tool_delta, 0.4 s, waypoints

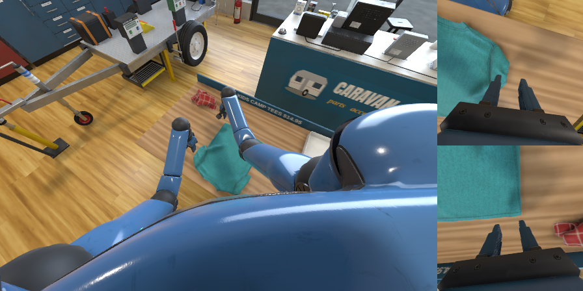R 64 744 597, 7 99 13, -89 0 46, 38. L -162 745 380, 1 100 2, -87 0 48, 38. Base. Head -18 62. Camera 867, 0 88 47, 100 0 0

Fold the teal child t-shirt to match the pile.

R483525502501501508500 L470486499501503506504 B500500500
